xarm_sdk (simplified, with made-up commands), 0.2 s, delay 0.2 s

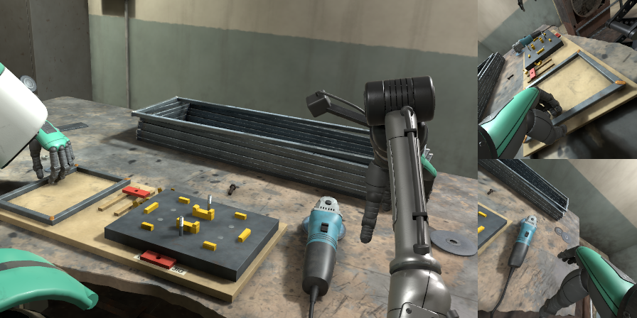R 609 -346 203, 0 1 -100, 100 5 0, 96, tips 15 -12 123, 21 106 124, 4 106 125, -13 107 122, -28 104 102. L 573 459 37, -8 2 -100, -21 98 4, 26, tips 15 -26 125, 21 -67 126, 4 -67 126, -12 -68 122, -28 -70 109. Base. Camera 6 -509 500, 77 53 -35, 59 -80 7
right.set_servo_cartesian([608.8, -346.3, 203.4, -179.9, -0.8, 92.6])
right.set_gripper_position(850)
right.move_thumb(15.0, -12.1, 123.1)
right.move_index(21.1, 105.7, 124.2)
right.move_middle(4.0, 106.3, 125.3)
right.move_ring(-12.5, 106.7, 121.6)
right.move_little(-28.1, 104.4, 102.2)
left.set_servo_cartesian([572.8, 459.3, 36.9, 177.8, -4.5, -167.6])
left.set_gripper_position(232)
left.move_thumb(15.0, -26.2, 124.7)
left.move_index(20.9, -67.2, 125.7)
left.move_middle(4.1, -67.5, 125.6)
left.move_ring(-12.3, -67.8, 121.6)
left.move_little(-27.6, -69.8, 109.4)
base.move(0.0, 0.0, 0.0)

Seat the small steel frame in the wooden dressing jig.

right.set_servo_cartesian([608.6, -346.4, 203.5, -179.9, -0.8, 92.6])
right.move_thumb(14.9, -12.0, 123.1)
left.set_servo_cartesian([573.2, 458.9, 31.2, 177.8, -4.5, -167.6])
left.set_gripper_position(231)
left.move_thumb(14.8, -25.4, 124.7)
left.move_index(20.9, -67.1, 125.7)
left.move_middle(4.1, -67.4, 125.6)
left.move_ring(-12.3, -67.7, 121.6)
left.move_little(-27.6, -69.7, 109.4)
base.move(0.0, -0.1, 0.0)
